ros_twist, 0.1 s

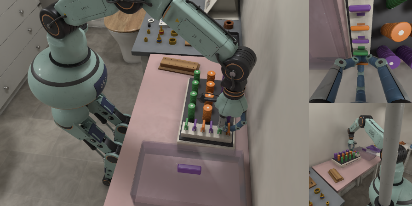R 590 -255 102, 0 -6 -100, 54 84 -5, 4, tips 0 -5 146, 6 4 146, -14 9 146. Base. Camera 499 -810 814, -17 65 -74, 98 18 -7

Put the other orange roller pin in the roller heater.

twist: {linear: {x: 0.000, y: 0.000, z: 0.000}, angular: {x: 0.00, y: 0.00, z: 0.00}}
gripper: {position: 0.000}
thumb: {thumb_x: 0.000, thumb_y: -0.040, thumb_z: 0.020}
index: {index_x: 0.050, index_y: 0.035, index_z: 0.030}
middle: {middle_x: -0.050, middle_y: 0.035, middle_z: 0.025}
cmd_vel: {linear: {x: 0.000, y: 0.000}, angular: {z: 0.00}}
